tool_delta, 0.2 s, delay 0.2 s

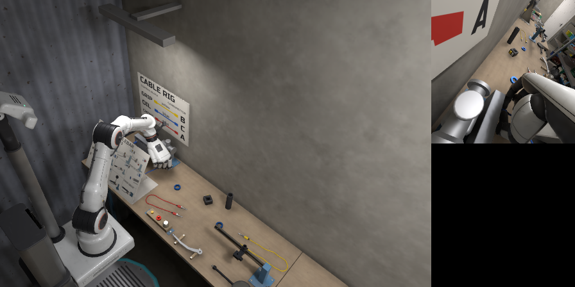R -206 1397 1304, -8 99 14, 66 16 -73, 0, tips 22 54 154, 27 79 157, 9 64 89, -14 61 79, -31 59 72. Base. Camera 1439, 5 68 74, 100 -8 0

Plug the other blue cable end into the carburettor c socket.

R493501500500499500501t505519490i503481488m500500500r499500500l501500501 B500500500
